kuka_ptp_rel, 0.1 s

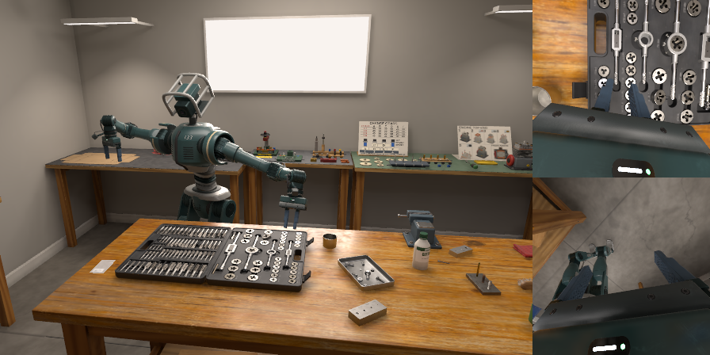R joints 136 88 -111 126 107 -109 41, 301 -368 241, 0 1 -100, 0 -100 -1, 110. L joints -47 58 73 73 -103 79 -31, 218 765 97, 45 14 -88, 31 -95 1, 28. Torso joints 453. Base. Camera 1451 1570 756, -76 -58 -29, -60 80 -1

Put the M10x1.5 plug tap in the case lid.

L: PTP_REL {A1 -0.58, A2 -0.46, A3 0.61, A4 0.52, A5 1.21, A6 1.83, A7 -3.89}
